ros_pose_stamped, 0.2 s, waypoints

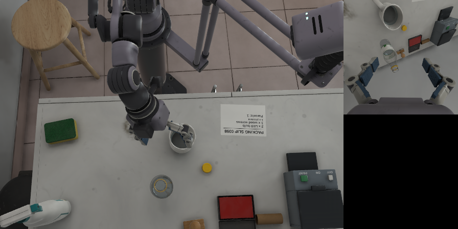R 259 346 1069, 3 48 -88, -54 75 39, 106. Camera 346 442 1820, -19 -18 -97, -68 73 0
pose: {position: {x: 0.2593, y: 0.3457, z: 1.0685}, orientation: {x: -0.266, y: 0.931, z: 0.234, w: 0.083}}
gripper: {position: 0.1060}

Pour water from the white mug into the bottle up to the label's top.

pose: {position: {x: 0.2528, y: 0.3424, z: 1.0395}, orientation: {x: -0.077, y: 0.961, z: 0.264, w: 0.011}}
